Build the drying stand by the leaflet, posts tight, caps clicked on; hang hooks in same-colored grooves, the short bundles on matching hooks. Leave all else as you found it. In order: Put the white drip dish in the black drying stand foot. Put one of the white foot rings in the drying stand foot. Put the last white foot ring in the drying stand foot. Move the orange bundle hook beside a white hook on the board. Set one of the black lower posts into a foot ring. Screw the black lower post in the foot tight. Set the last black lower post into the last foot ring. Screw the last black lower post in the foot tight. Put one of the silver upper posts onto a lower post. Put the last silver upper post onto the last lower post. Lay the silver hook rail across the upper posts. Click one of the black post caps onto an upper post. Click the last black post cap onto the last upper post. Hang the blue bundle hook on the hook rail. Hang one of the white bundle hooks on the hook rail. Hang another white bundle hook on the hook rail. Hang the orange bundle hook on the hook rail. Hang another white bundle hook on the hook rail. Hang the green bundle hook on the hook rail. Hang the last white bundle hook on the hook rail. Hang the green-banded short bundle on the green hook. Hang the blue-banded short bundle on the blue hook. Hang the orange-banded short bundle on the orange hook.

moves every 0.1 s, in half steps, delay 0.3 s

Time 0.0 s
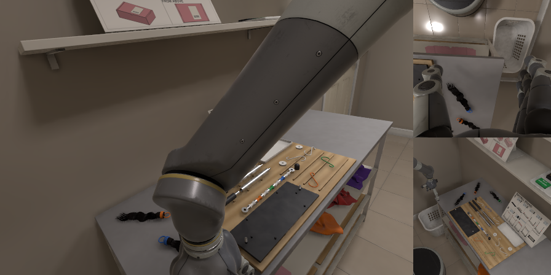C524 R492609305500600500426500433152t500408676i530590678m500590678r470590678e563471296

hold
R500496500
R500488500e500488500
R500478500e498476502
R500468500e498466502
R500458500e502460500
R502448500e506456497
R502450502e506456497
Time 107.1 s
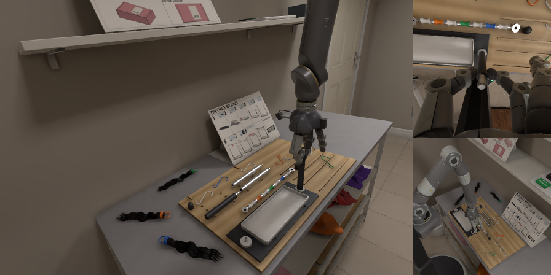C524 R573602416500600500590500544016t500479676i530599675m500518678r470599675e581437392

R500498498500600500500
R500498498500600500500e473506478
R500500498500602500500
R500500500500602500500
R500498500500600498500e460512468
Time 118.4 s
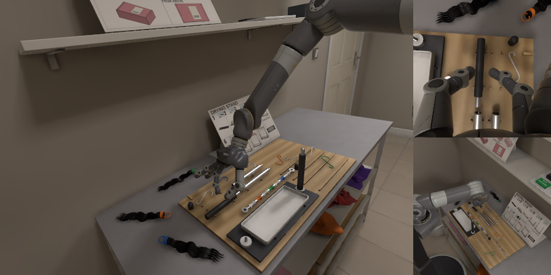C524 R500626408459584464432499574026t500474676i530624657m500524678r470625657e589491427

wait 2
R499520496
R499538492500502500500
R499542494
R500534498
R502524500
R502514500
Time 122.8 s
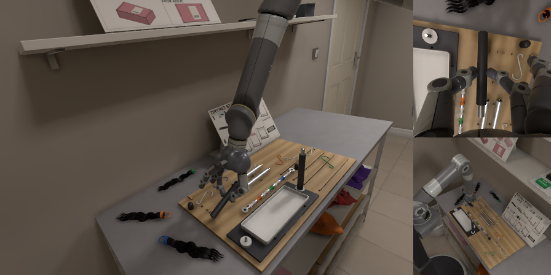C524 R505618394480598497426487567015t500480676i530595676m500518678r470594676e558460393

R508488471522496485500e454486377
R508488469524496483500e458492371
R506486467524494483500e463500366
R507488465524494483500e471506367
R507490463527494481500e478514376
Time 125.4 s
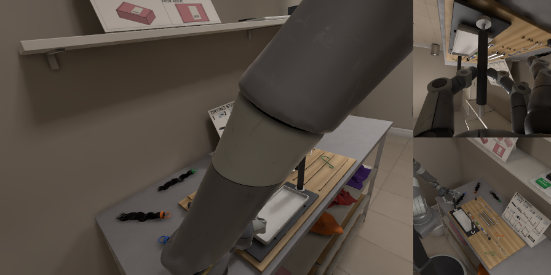C524 R512609360534554577409499541016t500480676i530594676m500519678r470594676e538488294

R500510500
R502510500i500501500m500488496
R502510500t500508497m500486495
R500510500t500510497m500484494
R500508500500500502500t500511496m500482493
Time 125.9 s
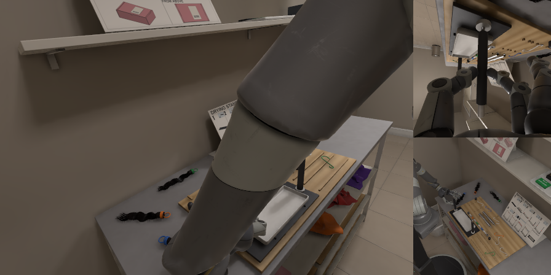C524 R512612360535554577409499542016t500480676i530594676m500519678r470594676e537490294

R500506500t500513495m500480491
Rt500514494m500478490
R500498500
Rt500514495
hold
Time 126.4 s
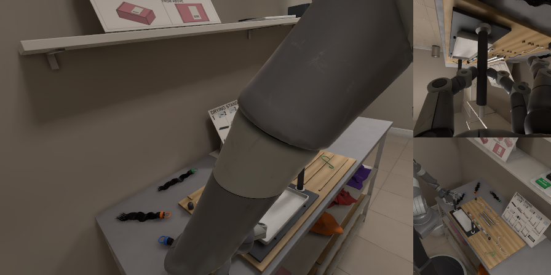C524 R512613360534554577409498542015t500480676i530595676m500518677r470594676e537491294

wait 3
Rt500507498m500489496
R500498502t500501500m500499500
R500496502t500499500m500501500
Rt500497500m500503500
R500496502t500496499m500503499
R502496500498500500500t500494500i500509496m500506500r500509496
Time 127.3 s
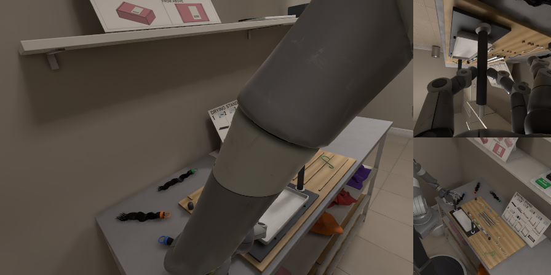C524 R512613360534555576409498542017t500479676i530595676m500519678r470594676e537490294

R502494502485500506500t500494499i500519490m500504500r500517491
R503488504472500512500t500497500i500519489r500520488
R503480508461500517500i500515490m500501500r500516489
R505476509455496518500i500510492r500514489
R505474509454476516500i500510492r500510492
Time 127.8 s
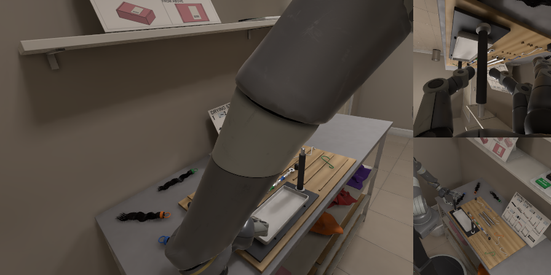C524 R512611360530567568409499542029t500472676i530612667m500525678r470611667e538481298

R505476507456456512500i500507494e533388585
R508478503459446509500r500504497e532406591
R505482505461444503500
R503484506466444500500i500503498
R503486506468446498500e526458596
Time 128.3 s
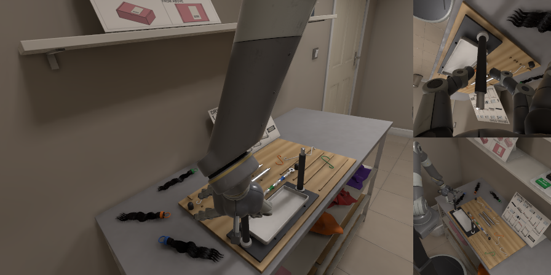C524 R513605361504592540400500508030t500472676i530622659m500525678r470624657e544452320

R501488506472450494500i500502498e523470600
R499490508477452493500e520482606
R499492508479452491500e522490610
R499492506479452489500e524498610
R499494506481438487500e524506606
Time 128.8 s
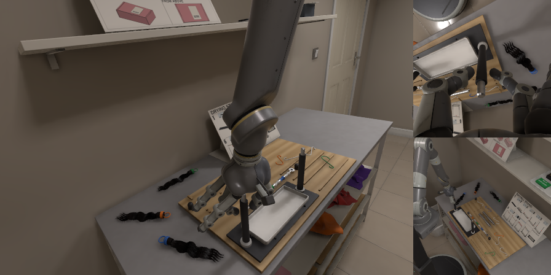C524 R513602362494599516407501463030t500472676i530625657m500525678r470625657e551441345

R499494506485420488500
R497498504491408491500
R498500502497400496500
R500500500498398498500
R500502500498398498500
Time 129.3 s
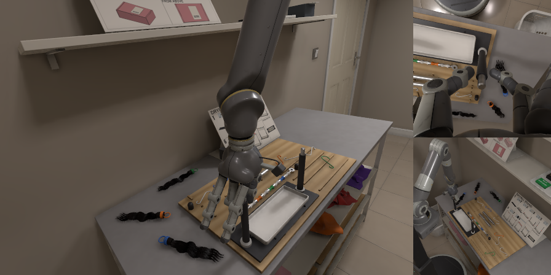C524 R513600363500600501451501413030t500472676i530625657m500525678r470625657e557443370

R500502502500398500500
R500500500500400500500
R500500498500402500500
R500500500498402500500
R502500502498406500500
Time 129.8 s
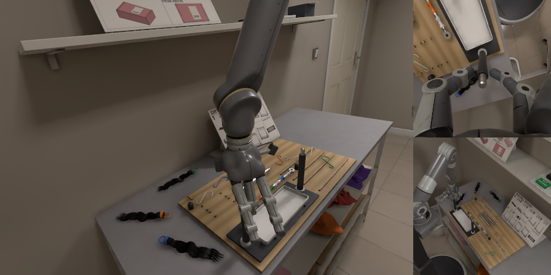C524 R513600363500600500555500416030t500472676i530625657m500525678r470625657e560446381

R500500502500410500500
R500500498500434500500
R500500498500472500500
hold
hold
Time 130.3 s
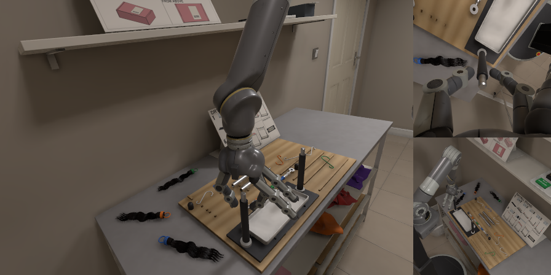C524 R513600363501600500597500478030t500472676i530625657m500525678r470625657e562449388

R500500500t500501500
Rt500505500m500496500
R500500502
Rt500505500m500496500
R502500500500502500500t500505500m500496500
R502500500500510500500t500505500m500496500
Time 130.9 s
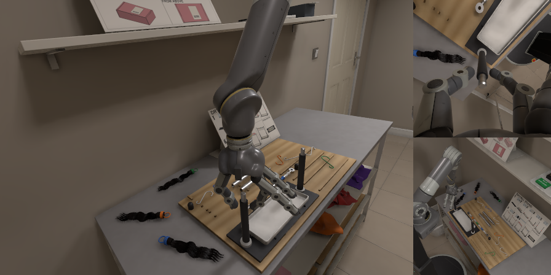C524 R513600363500600500597500478024t500475676i530625657m500523678r470625657e563449388

R500500500500522500500t500499500m500496500
R500500500500542500500t500503499m500496499r500499501
R500500500500560500500t500507497i500494505m500490496r500494505
R500500500500580500500t500512495i500493506m500484493r500493506
R500500500500596500500i500493506m500484493r500492506
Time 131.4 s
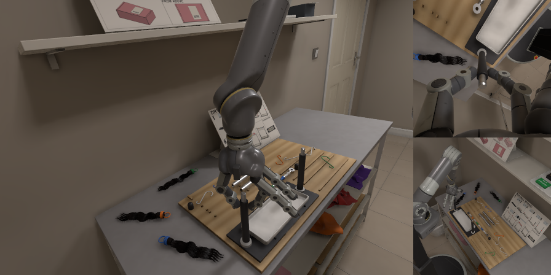C524 R513600363500600500594500465019t500478676i530625657m500520678r470625657e562449387

R500500500502602500500t500512496i500492506m500483494r500492506
R500498500502602500500t500511496i500492506r500492506
R498498500500602500500i500492506r500492505
R500500500500602500500i500492505r500492505
R500498502500602500500i500492505r500492505
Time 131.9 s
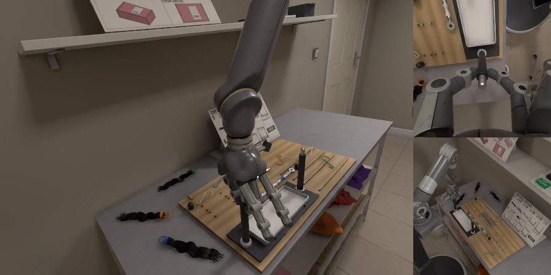C524 R514600363500600500535500406016t500479675i530615665m500519677r470615665e559445379

R498498502502602500500i500493504r500492505
R500500502502602500500i500493504r500492505
R500500502500602500500r500492504
R500498502500602500500
R500498502502600500500i500497501
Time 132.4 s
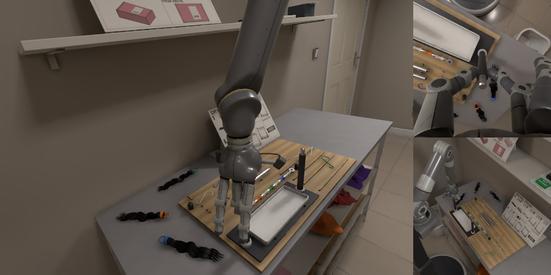C524 R514600363500600500433500426016t500480675i530603673m500519678r470602673e556443369

R500500502502602500500r500497501
R500500502500602500500i500497501m500483493
R500498502500602500500i500496501
R500500502500602500500
R500500502500600500500
